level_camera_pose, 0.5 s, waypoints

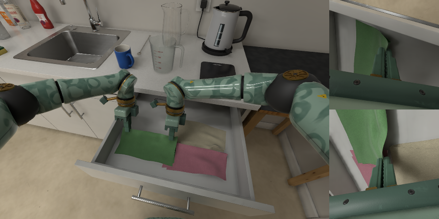R 28 516 285, -6 94 -33, 19 33 92, 2. L -158 515 324, -7 93 -35, 20 36 91, 2. Base. Head 0 50. Camera 1334, 0 77 64, 100 0 0
R507629321494594467519533592002 L460629331493593465520536591002 B500500500 E500500

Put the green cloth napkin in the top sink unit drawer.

R509634328493594466519535592000 L462634338492593464519537591001
